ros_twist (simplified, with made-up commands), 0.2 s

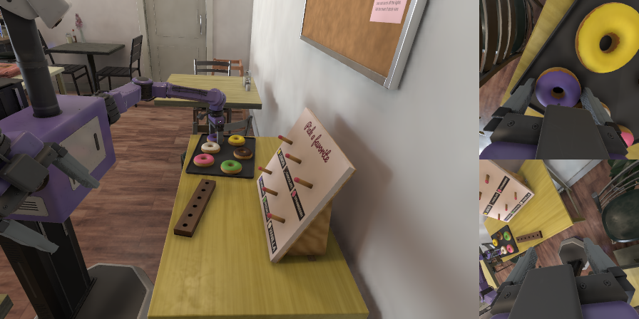R 339 -394 372, 36 32 -88, -20 -89 -40, 94. L 441 591 27, 0 0 -100, 48 -88 0, 94. Camera 594 -702 658, -2 87 -50, 100 5 5

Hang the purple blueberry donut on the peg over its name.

right_twist: {linear: {x: 0.000, y: 0.000, z: 0.000}, angular: {x: 0.00, y: 0.00, z: 0.00}}
right_gripper: {position: 0.094}
left_twist: {linear: {x: 0.000, y: 0.000, z: 0.000}, angular: {x: 0.00, y: 0.00, z: 0.00}}
left_gripper: {position: 0.091}
